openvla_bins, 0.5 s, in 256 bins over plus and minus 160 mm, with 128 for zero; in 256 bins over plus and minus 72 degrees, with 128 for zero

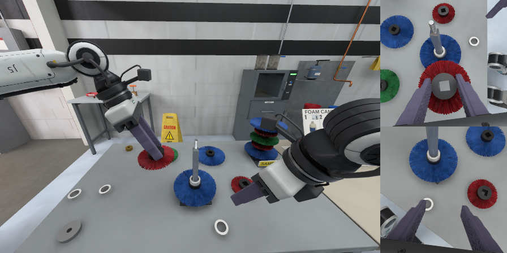R 151 174 335, -21 65 73, 87 -21 45, 70. L -101 69 383, 39 78 49, 26 42 -87, 49. Base. Camera 468, 0 -90 -43

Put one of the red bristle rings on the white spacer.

136 126 121 126 127 126 139 185 80 126 128 142 135 77 128 128 128
